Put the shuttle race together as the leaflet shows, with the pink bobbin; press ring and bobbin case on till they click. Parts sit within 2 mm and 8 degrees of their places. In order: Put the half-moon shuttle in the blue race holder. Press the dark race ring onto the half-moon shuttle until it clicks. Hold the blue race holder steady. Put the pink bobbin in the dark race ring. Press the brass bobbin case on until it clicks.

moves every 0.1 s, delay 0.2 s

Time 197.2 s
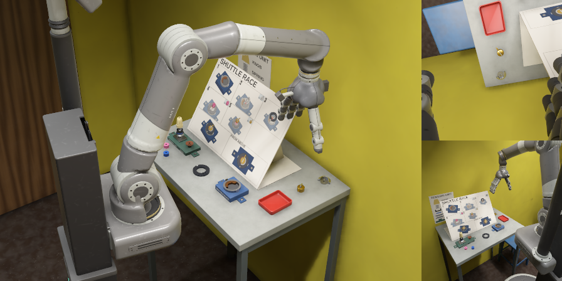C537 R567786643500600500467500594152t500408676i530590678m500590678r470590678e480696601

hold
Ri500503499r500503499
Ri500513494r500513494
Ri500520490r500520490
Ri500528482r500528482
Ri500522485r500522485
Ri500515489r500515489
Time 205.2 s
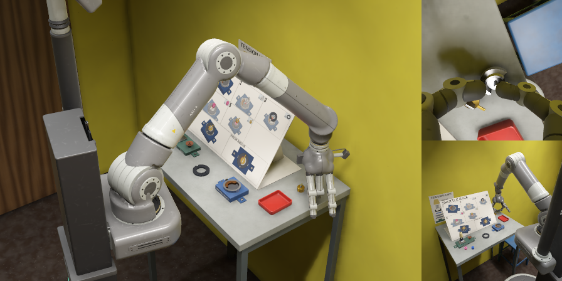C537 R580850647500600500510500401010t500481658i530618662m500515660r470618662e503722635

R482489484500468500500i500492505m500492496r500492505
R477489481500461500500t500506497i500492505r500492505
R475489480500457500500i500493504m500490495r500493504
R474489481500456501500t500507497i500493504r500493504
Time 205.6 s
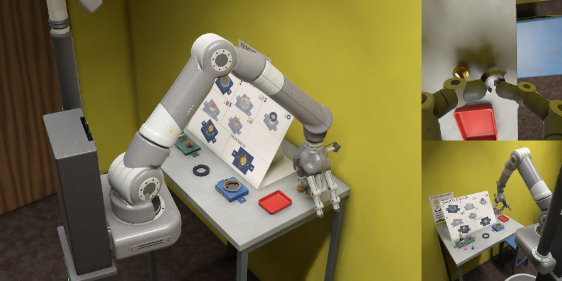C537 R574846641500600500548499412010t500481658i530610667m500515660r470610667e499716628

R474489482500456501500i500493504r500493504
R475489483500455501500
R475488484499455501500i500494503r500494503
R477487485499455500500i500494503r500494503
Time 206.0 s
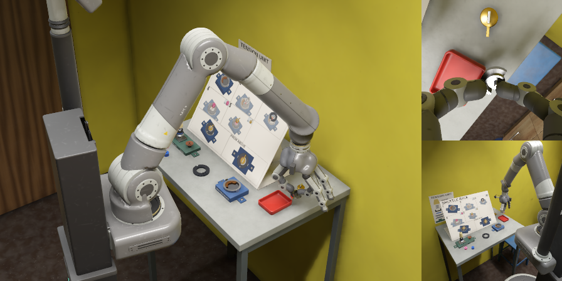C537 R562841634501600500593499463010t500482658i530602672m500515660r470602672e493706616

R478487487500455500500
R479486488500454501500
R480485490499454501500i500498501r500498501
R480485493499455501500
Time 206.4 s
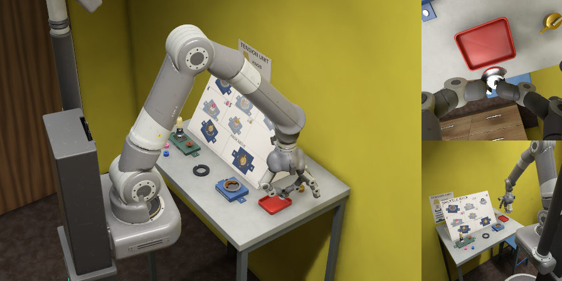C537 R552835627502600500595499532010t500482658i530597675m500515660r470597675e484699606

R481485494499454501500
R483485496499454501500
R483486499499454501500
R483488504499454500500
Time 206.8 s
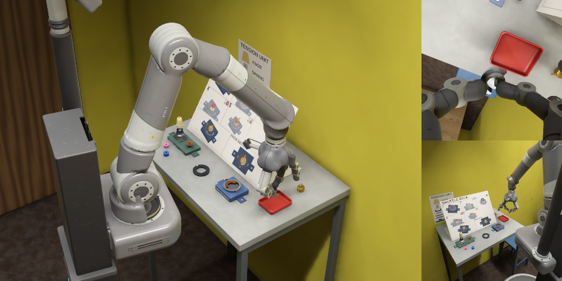C537 R543829624501600500550500587010t500482658i530595676m500515660r470595676e475694599

R483489507499454500500
R483493511499454501500
R482498516499454501500
R479506523499457501500
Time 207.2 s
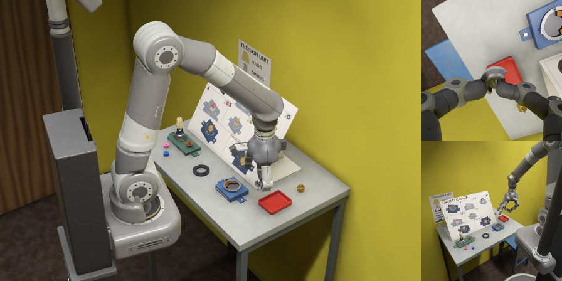C537 R536823627502600499481501598010t500482658i530595676m500515660r470595676e466692596

R476514529499460501500
R476522532500466500500
R476527532500473500500
R478528527500482500500
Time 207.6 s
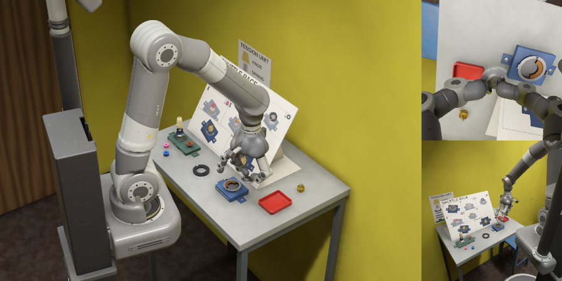C537 R526827638502600499425502567010t500482658i530595676m500515660r470595676e464691597

R483524522500490500500
R487519517
R489516513501499500500
R493511508
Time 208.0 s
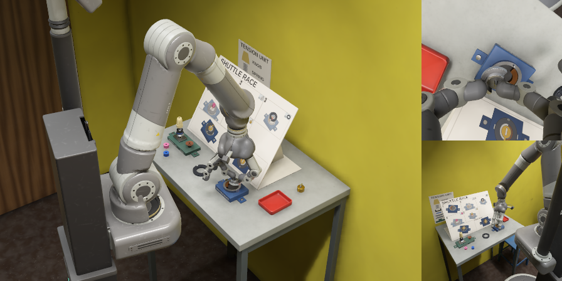C537 R518839650502600498412503547010t500482658i530595676m500515660r470595676e472694603

hold
hold
hold
hold
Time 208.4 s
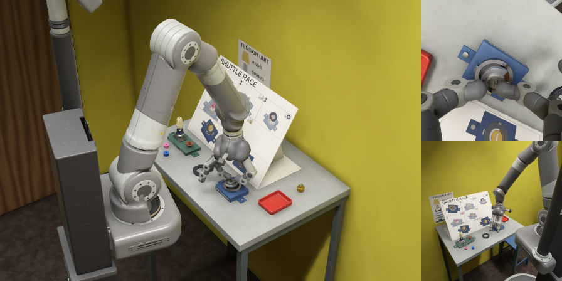C537 R515843653502600499411503546010t500482658i530595676m500515660r470595676e475696607

hold
R502500500500499500500
R503501500500497500500
R502502500
R501503500
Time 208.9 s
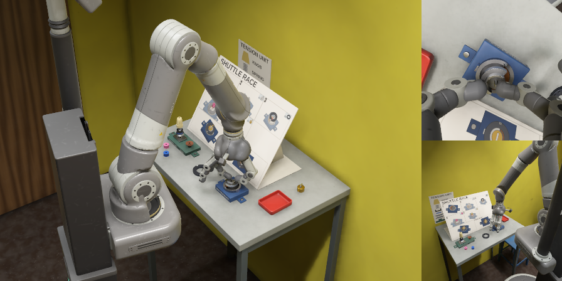C537 R516843653502600499411502545010t500482658i530595676m500515660r470595676e475696607

R500504500
R500504500
R500504500
R500504500
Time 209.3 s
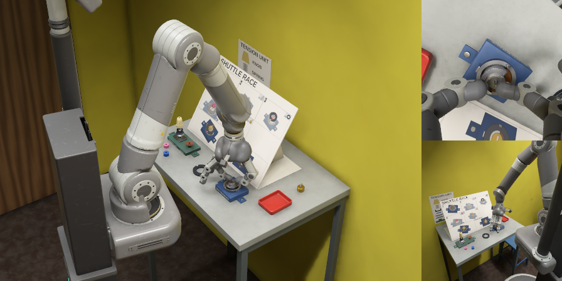C537 R516844653502600499410502544010t500482658i530595676m500515660r470595676e477696607

R500504500
R500505500
R500505500
R500503500
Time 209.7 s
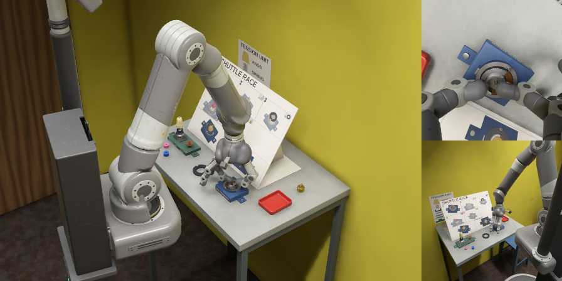C537 R516846653502600499410502544010t500482658i530595676m500515660r470595676e478697608

hold
R500501499
hold
hold
Rt500504498m500492496
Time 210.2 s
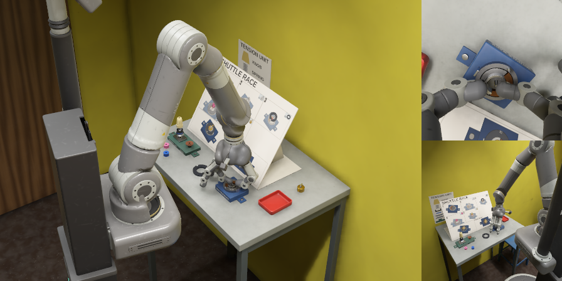C537 R516847653502600499410502544010t500482658i530595676m500515661r470595676e479697609

Rt500501499m500498499
Rt500499500m500501500
Rt500497500m500503500
Rt500496500m500504500
hold
Rt500498500i500513493r500513493
Ri500520489r500520489
R500498500t500496500i500518490m500504500r500518490
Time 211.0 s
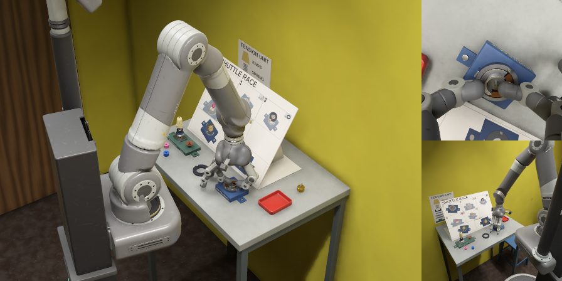C537 R516848653502600499410502544016t500479658i530595676m500519661r470595676e480698609

R499492500t500488501i500514490m500512499r500514490
R499486500500499500500t500483505i500511491m500518504r500511491
R496483499500496500500i500509492r500509492
R490485501500494501500i500506495
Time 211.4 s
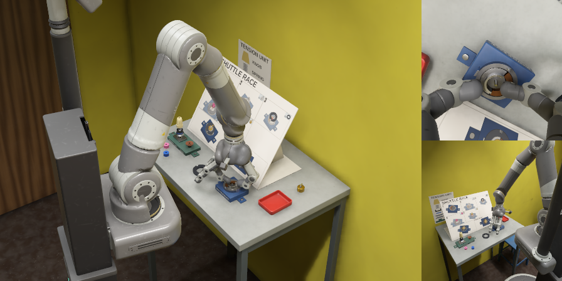C537 R516846653502600499410502544024t500475658i530615665m500523660r470615665e478697608

R482491510500493501500i500503498m500503501r500503498
R476497521500493501500t500498500
R472501530500493501500i500501500r500501500
R469502535500494501500
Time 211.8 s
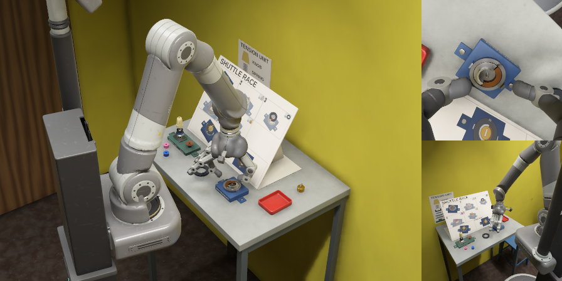C537 R512840654502600499407502537052t500462662i530624657m500537664r470624657e472694605

R469504535500495501500
R471505533501496501500
R476506529501497501500
R482507522
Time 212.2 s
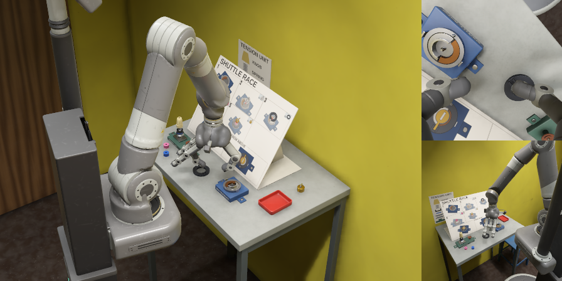C537 R499841669501600499404501528053t500461663i530625657m500537664r470625657e473696612

R488507515
R493507508501499500500
R497504503
hold
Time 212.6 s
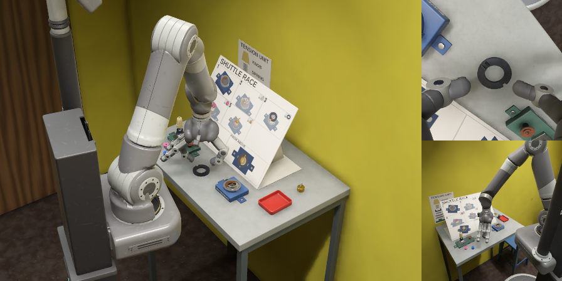C537 R491844680500600499403500525053t500461662i530625657m500537664r470625657e475699619

hold
R501505500
R501511500
R500514500500501500500
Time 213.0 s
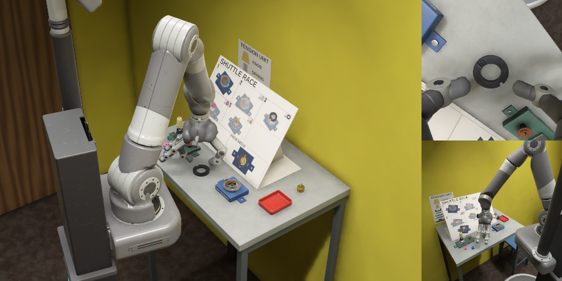C537 R490845680500600500403500524053t500461662i530625657m500537664r470625657e475699620

R500513499e503505510
R500511499500500500500e502504509
R500509500e502504507
R500506500
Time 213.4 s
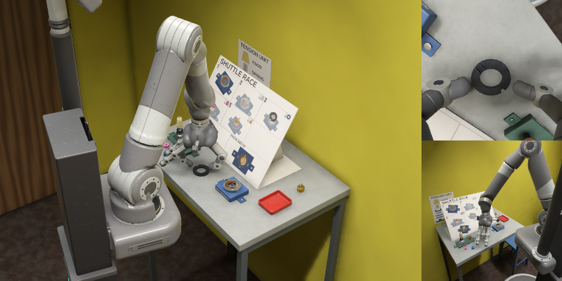C537 R490851680500600500403500525053t500461662i530625657m500537664r470625657e477701624

R500503500t500502497m500496496
Rt500505496m500495496
hold
R500500500t500501499m500501500
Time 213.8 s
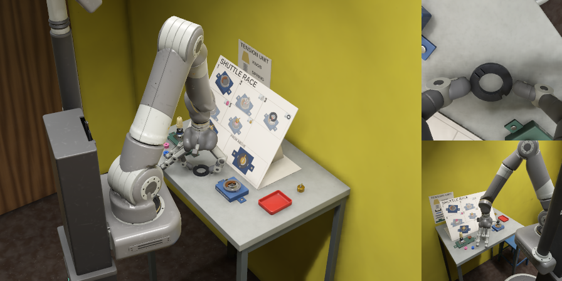C537 R490854680500600500403500525052t500461662i530625657m500537664r470625657e478703626

Rt500500502i500499501m500497500r500499501
Rt500501502i500496504m500495499r500496504
R500499500t500502501i500494505m500495498r500494505
R500495500t500502499i500494505r500494505
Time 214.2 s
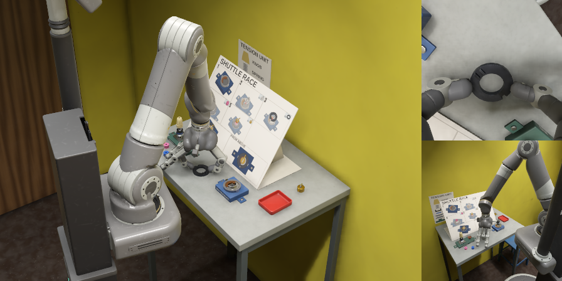C537 R490854680500600500403500525047t500463660i530624657m500534661r470624658e478703626

R500491499500501500500t500503498i500495504r500495504
R500488494500507500500t500504497i500494505m500493497r500494505
R500486488500515500500t500506496i500493505r500493505
R501484483500525500500m500491497
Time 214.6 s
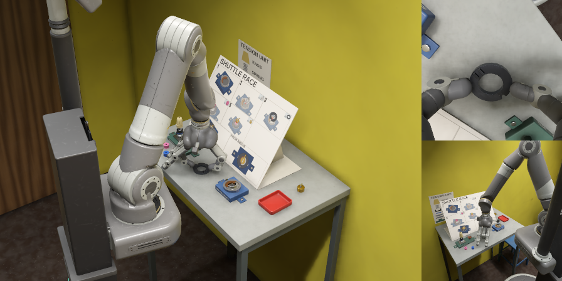C537 R490851680500600500404500527047t500463660i530618663m500533661r470618663e477702625

R502484480500535500500
R503485480500542500500t500507497i500494504m500489496r500494504
R504487482500545501500i500492505r500492505
R505490485499546501500
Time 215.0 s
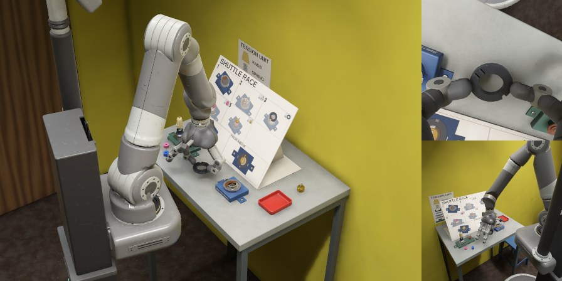C537 R490844672500600500425500566047t500463659i530611668m500534661r470611668e470697617

R506491488499546500500i500494503r500494503
R506492489499546500500i500495503r500495502
R506493490500546500500
R507494491500546500500i500495502r500495502
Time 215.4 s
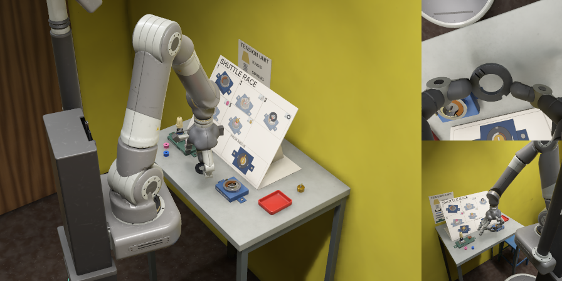C537 R493840666500600500486500599047t500463659i530603673m500534661r470602673e464694611

R507495492499546500500i500498501r500494503
R507495493499546500500
R507495493499546500500i500497501
R507495494500546500500i500498501
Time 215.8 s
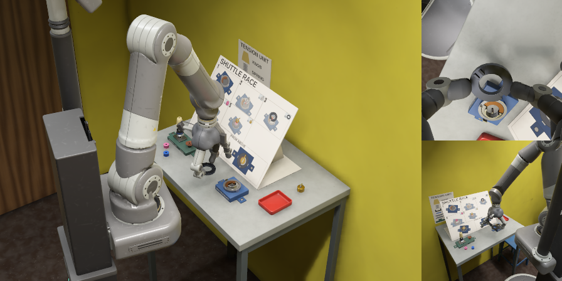C537 R495837662500600500555500583047t500463659i530598675m500534661r470596675e461693609

R508496495500546499500
R508496495499546499500i500498501
R508496495500546500500
R509497495500546500500
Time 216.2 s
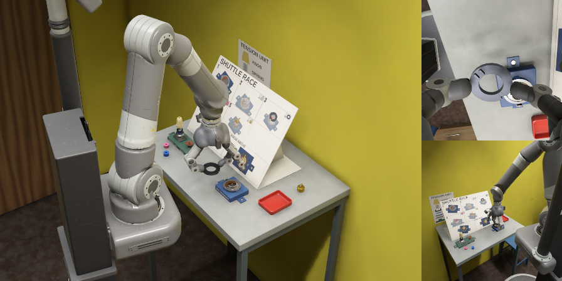C537 R499835659500600500596500527047t500463659i530597676m500534661r470594677e460692607

R510498495500546500500
R510499497500546499500
R510500497500546499500
R511501496500546500500
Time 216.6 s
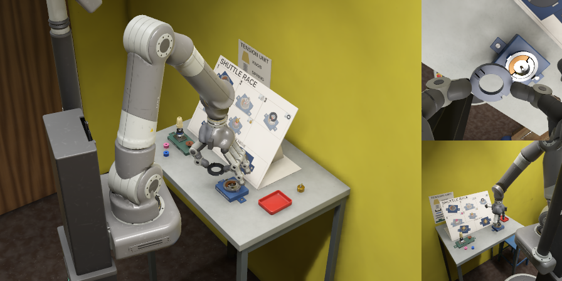C537 R503834657500600500590500456047t500463659i530595677m500534661r470594677e459692607

R512503495500547500500
R513507496500546500500
R514510496500544500500
R514513496500538499500
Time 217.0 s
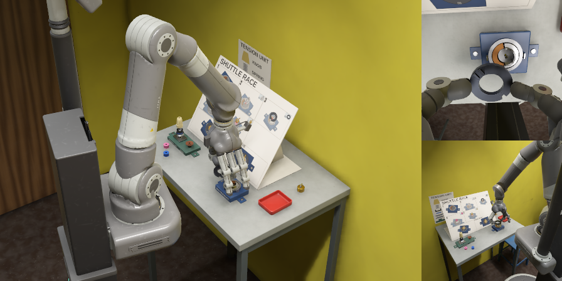C537 R508835655500600500539500408047t500463659i530595677m500534661r470594677e461692608

R513515497499530499500
R510515498500518500500
R507513498500507500500
R503507498
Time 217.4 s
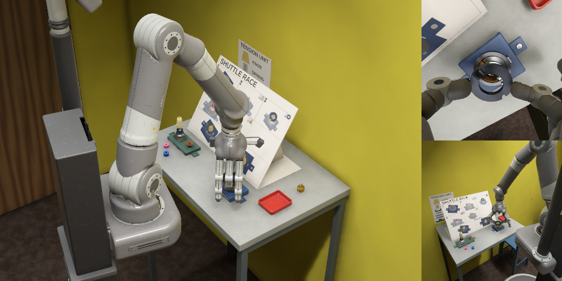C537 R514841654500600500486500401047t500463659i530595677m500534661r470594677e465695614

hold
hold
hold
R501500500500501500500
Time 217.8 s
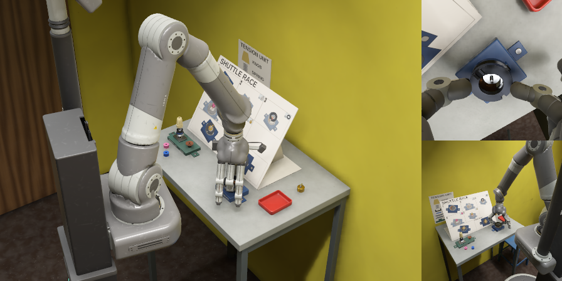C537 R515844653500600500483500401047t500463659i530595677m500534661r470594677e468696617

R500501500
R499502500500500500500
R499504500
R500504500
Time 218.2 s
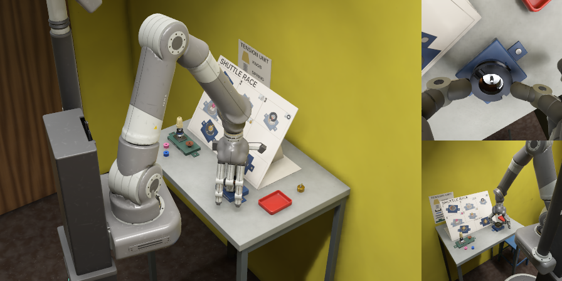C537 R515844653500600500482500402047t500463659i530595677m500534661r470594677e468696618

R500504499
R500504499
hold
R500500500
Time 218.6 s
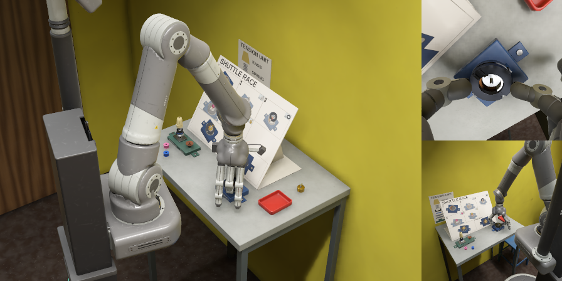C537 R515846653500600500483500402047t500463659i530595677m500534661r470594677e469697619

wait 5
R500504500
R500508500
R500511500
R500514500
R500515499
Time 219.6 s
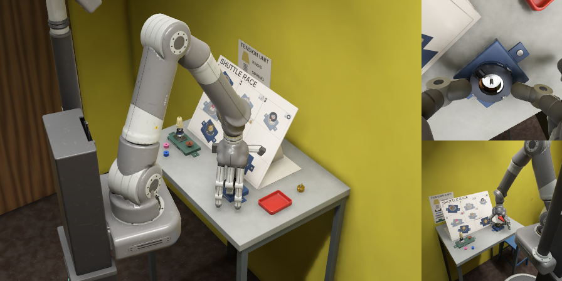C537 R515847653500600500483500402048t500463658i530595677m500534660r470594677e469697619

R500518499
R500519499
R500520499
hold
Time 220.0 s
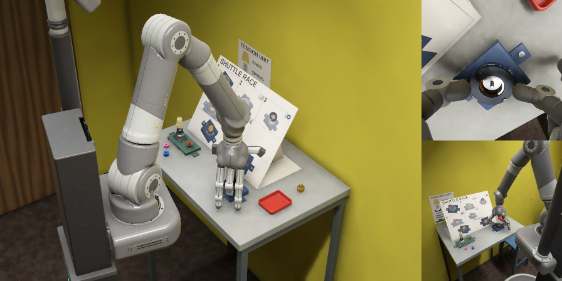C537 R515848653501600500483500402050t500462656i530595677m500536656r470594677e470698621

R500517499
R500509498t500506502i500501499m500488502r500502499
R500502498
R500496499t500504502i500504498m500492502r500504498
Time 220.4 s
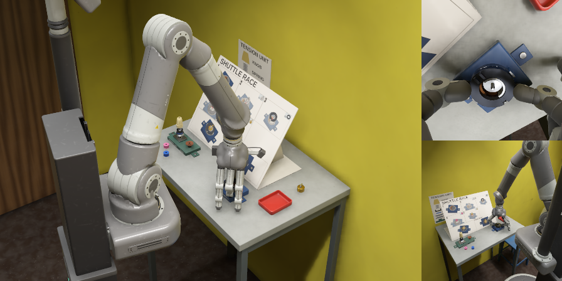C537 R515849653501600500483500402050t500463654i530595677m500536656r470594677e471698621

R500492499i500508496r500508496
R500494499i500510495r500510495
R500497500t500505498i500509495r500509495
Rt500506498i500505497m500493497r500505497
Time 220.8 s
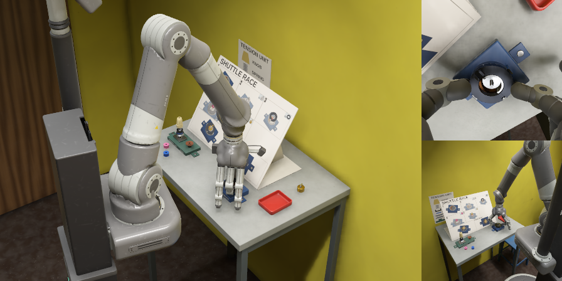C537 R515847653500600500483499401048t500462658i530598675m500534660r470598675e469697619

Ri500501500m500492497r500501500
Rt500505498i500499501m500493497r500499501
Rt500502499i500499501m500498499r500499501
Rt500499501i500499500m500501500r500499500
Rt500497503m500502501
Rt500497504m500503503
